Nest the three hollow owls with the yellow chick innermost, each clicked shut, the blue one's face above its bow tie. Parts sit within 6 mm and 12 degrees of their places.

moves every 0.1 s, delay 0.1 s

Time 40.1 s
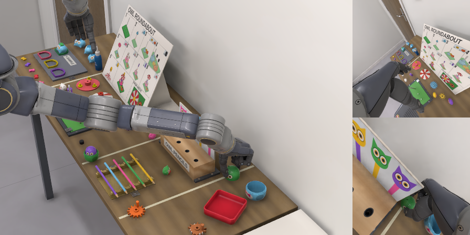C535 R538763569500600500572500569020t515522624i515572625m507544567r490540560l479540553e448717571 L433701644517598492530487406096t515512623i521394624m504394625r487393622l472396602e370655665

R495472492m500500497r500501497l500500498
R489471484500498500500
R479475474500496500500t502519495i502481495m500500497r500501498l500501499e501497500
R468481469500494500500t502517496i502484496m500501498l500501499e498503501
R458488474500493500500t502519495i502481495r500501499
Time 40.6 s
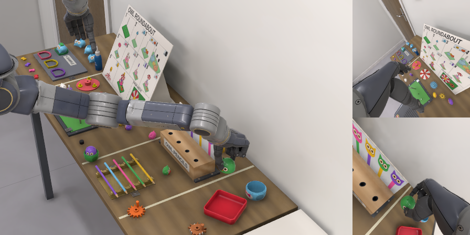C535 R529751559501600500568499573020t515522624i516572625m507544564r490542557l479541551e448716572 L433701644517598492530487406096t515512623i521394624m504394625r487393622l472396602e370655665

R451494482500492501500t502521494i502479494m500501499r500501499l500501499
R448497493500492501500t502523494i502478494
R446499501500492501500r500501499
R446501508500492501500e473519513
R448502513500493501500e471518514
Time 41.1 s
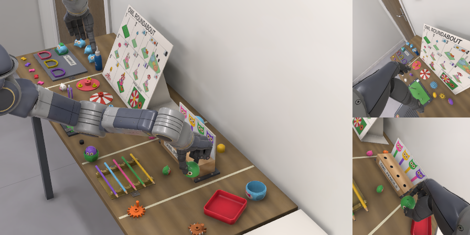C535 R502749556501600500557499582020t515523624i515572625m507545563r490543556l478542551e437727577 L433701644517598492530487406096t515512623i521394624m504394625r487393622l472396602e370655665

R455502515500494501500e471516512
R461501515500494501500e474511512
R463500516500495500500e480488533
R459501519500495500500e480469550
R453502525500493501500e473468548
